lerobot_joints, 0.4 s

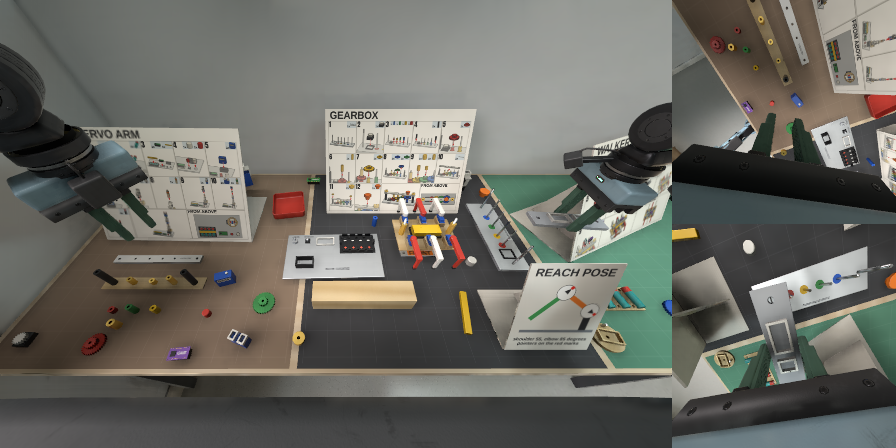R joints 107 67 -74 78 85 -96 106, 528 -517 938, 0 0 -100, 100 -9 0, 39. L joints 118 66 -73 117 99 -105 -75, 431 328 1025, 0 -1 -100, 80 -60 1, 24. Torso joints 404. Base. Head 0 49. Camera 193 1 1305, 66 0 -76, 0 -100 0
{"right_j1.pos": 106.9, "right_j2.pos": 66.7, "right_j3.pos": -73.8, "right_j4.pos": 78.4, "right_j5.pos": 84.9, "right_j6.pos": -95.9, "right_j7.pos": 105.9, "right_grip.pos": 35, "left_j1.pos": 117.7, "left_j2.pos": 65.8, "left_j3.pos": -72.9, "left_j4.pos": 116.8, "left_j5.pos": 98.7, "left_j6.pos": -105.2, "left_j7.pos": -74.8, "left_grip.pos": 22, "t1.pos": 403.7, "forward.pos": 0.0, "left.pos": 0.0, "turn_left.pos": 0.0, "pan.pos": -0.1, "tilt.pos": 49.1}

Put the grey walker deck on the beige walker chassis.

{"right_j1.pos": 106.9, "right_j2.pos": 66.8, "right_j3.pos": -73.8, "right_j4.pos": 78.3, "right_j5.pos": 84.9, "right_j6.pos": -95.8, "right_j7.pos": 105.8, "right_grip.pos": 26, "left_j1.pos": 117.8, "left_j2.pos": 65.7, "left_j3.pos": -72.9, "left_j4.pos": 116.9, "left_j5.pos": 98.7, "left_j6.pos": -105.3, "left_j7.pos": -74.6, "left_grip.pos": 22, "t1.pos": 403.7, "forward.pos": 1.1, "left.pos": 6.8, "turn_left.pos": 0.0, "pan.pos": -0.1, "tilt.pos": 49.1}
